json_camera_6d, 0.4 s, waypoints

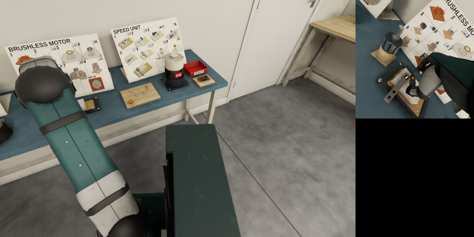R -545 -84 842, 0 67 74, -60 -60 54, 8, tips 17 28 107, 18 58 109, 6 45 63. Base. Head -92 48. Camera 641, 0 -67 -74
{"arm": {"position": [-0.545, -0.084, 0.842], "rotation": [-0.803, 0.441, -0.400, -0.596, -0.595, 0.540], "gripper": 0.008, "thumb": [0.017, 0.028, 0.107], "index": [0.018, 0.058, 0.109], "middle": [0.006, 0.045, 0.063]}, "base": [0.000, 0.000, 0.000], "head": [-1.607, 0.836]}

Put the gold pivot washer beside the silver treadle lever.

{"arm": {"position": [-0.561, -0.080, 0.838], "rotation": [-0.793, 0.448, -0.414, -0.609, -0.590, 0.530], "gripper": 0.005, "thumb": [0.017, 0.029, 0.105], "index": [0.019, 0.053, 0.106], "middle": [0.006, 0.044, 0.066]}, "base": [0.000, 0.000, 0.000], "head": [-1.605, 0.837]}
